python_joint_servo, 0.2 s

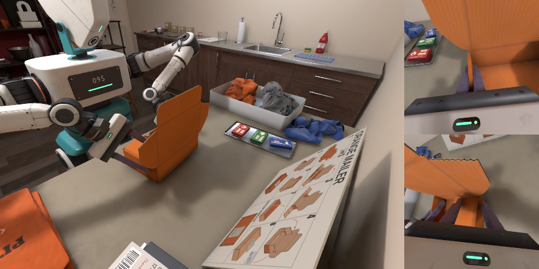R joints 107 51 -102 114 -90 45 -108, 518 -80 86, 42 53 -74, 4 -83 -56, 61. L joints 117 28 -131 134 -147 78 -54, 507 140 28, 83 4 -56, 5 -100 0, 9. Torso joints 207. Base. Camera 904 -347 495, -48 67 -57, 81 59 2
right.servo_j([1.871, 0.893, -1.784, 1.998, -1.565, 0.793, -1.892])
right.gripper.move(0.061)
left.servo_j([2.044, 0.486, -2.287, 2.337, -2.559, 1.362, -0.950])
left.gripper.move(0.009)
torso.move(0.207)
base.move(0.000, 0.000, 0.000)

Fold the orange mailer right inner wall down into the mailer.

right.servo_j([1.926, 0.823, -1.821, 2.046, -1.743, 0.877, -1.718])
right.gripper.move(0.056)
left.servo_j([2.013, 0.468, -2.309, 2.333, -2.625, 1.399, -0.912])
